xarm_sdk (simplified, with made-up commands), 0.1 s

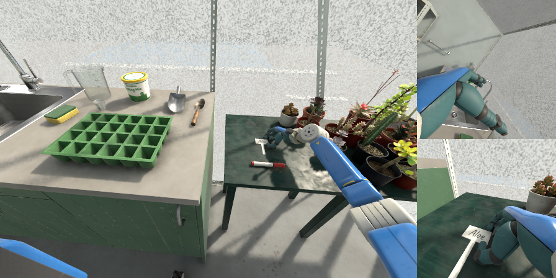R 739 -208 758, -1 62 -79, 100 1 0, 19, tips 17 23 107, 17 69 108, 6 44 73. L 409 509 1312, 99 14 -7, 12 -97 -20, 96, tips 15 12 123, 21 -106 124, 4 -106 125. Base. Head 6 41. Camera 135 10 1288, 75 8 -66, 11 -99 0
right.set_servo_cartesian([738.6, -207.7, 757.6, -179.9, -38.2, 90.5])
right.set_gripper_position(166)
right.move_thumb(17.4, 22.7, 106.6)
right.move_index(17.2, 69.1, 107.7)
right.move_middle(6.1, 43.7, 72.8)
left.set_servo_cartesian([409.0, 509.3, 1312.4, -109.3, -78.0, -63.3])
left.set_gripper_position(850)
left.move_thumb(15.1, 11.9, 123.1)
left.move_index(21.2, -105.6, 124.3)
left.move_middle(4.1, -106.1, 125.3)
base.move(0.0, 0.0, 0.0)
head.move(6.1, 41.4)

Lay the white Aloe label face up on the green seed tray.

right.set_servo_cartesian([738.6, -208.2, 758.2, -179.7, -38.2, 90.4])
right.set_gripper_position(33)
right.move_thumb(17.4, 26.5, 105.7)
right.move_index(18.3, 63.8, 106.8)
right.move_middle(6.1, 43.7, 69.9)
left.set_servo_cartesian([409.9, 508.8, 1312.4, -109.1, -78.0, -63.5])
base.move(0.0, 0.1, 0.0)
